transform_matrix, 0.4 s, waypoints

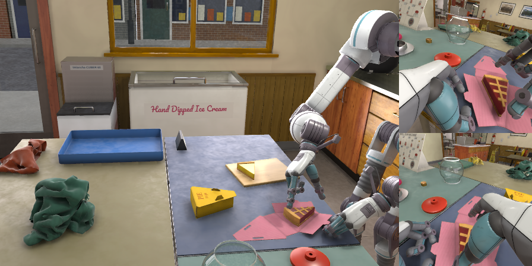R 726 154 73, 3 45 -89, 100 -6 1, 86, tips 21 -14 152, 22 130 153, 9 54 93. L 694 237 4, 24 -62 -75, -93 -36 0, 20, tips 24 -30 133, 26 -87 136, 9 -54 93. Base. Camera 1598 901 722, -48 -80 -36, -86 50 3
right matrix: 0.054 0.998 0.034 0.726 0.890 -0.064 0.451 0.154 0.453 0.005 -0.892 0.073; gripper: 0.086; thumb: 0.021 -0.014 0.152; index: 0.022 0.130 0.153; middle: 0.009 0.054 0.093
left matrix: 0.267 -0.933 0.240 0.694 -0.701 -0.359 -0.617 0.237 0.662 -0.004 -0.750 0.004; gripper: 0.020; thumb: 0.024 -0.030 0.133; index: 0.026 -0.087 0.136; middle: 0.009 -0.054 0.093
base: 0.000 0.000 0.000

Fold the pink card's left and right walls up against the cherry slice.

right matrix: 0.067 0.997 0.045 0.724 0.885 -0.080 0.458 0.149 0.460 0.009 -0.888 0.072; gripper: 0.072; thumb: 0.021 -0.006 0.153; index: 0.022 0.115 0.155
left gripper: 0.021; thumb: 0.024 -0.029 0.133; middle: 0.009 -0.054 0.092
